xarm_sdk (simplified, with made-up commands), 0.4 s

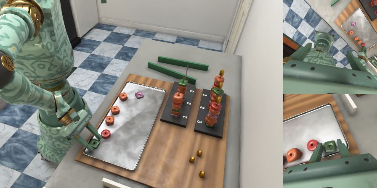R 242 -506 853, 57 -41 -71, -59 -81 -1, 46. L 342 -67 1237, 0 0 -100, 0 -100 0, 110. Base. Camera 340 -984 1539, 12 71 -69, 98 -17 0
right.set_servo_cartesian([242.4, -506.4, 853.4, -179.4, -44.4, -36.5])
right.set_gripper_position(352)
left.set_servo_cartesian([342.1, -66.9, 1237.4, 180.0, 0.2, 0.0])
left.set_gripper_position(850)
base.move(0.0, 0.0, 0.0)

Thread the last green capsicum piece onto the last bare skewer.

right.set_servo_cartesian([242.7, -506.3, 853.2, -178.8, -44.2, -36.9])
right.set_gripper_position(252)
left.set_servo_cartesian([342.2, -66.9, 1237.2, 180.0, 0.2, 0.0])
base.move(0.1, 0.1, 0.0)
